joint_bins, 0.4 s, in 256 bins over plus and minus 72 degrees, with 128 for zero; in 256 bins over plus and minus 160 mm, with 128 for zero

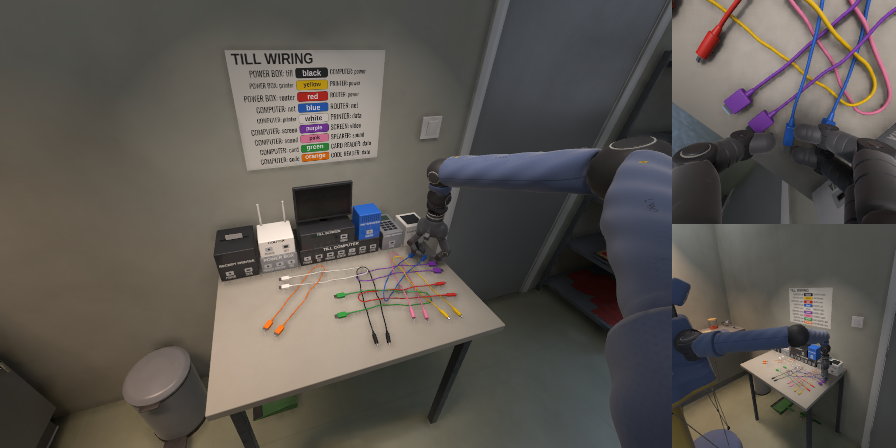R joints 102 54 -123 76 -69 10 75, 832 -614 820, 1 -2 -100, 80 60 0, 19, tips 0 -22 159, 15 20 160, -15 20 160. Torso joints 662. Base. Head -17 32. Camera 142 -34 1499, 81 -24 -54, -29 -96 0

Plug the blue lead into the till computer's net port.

128 128 128 128 128 128 128 33 128 128 128 128 128 128 128 128 128 128 128 128 128 128 128
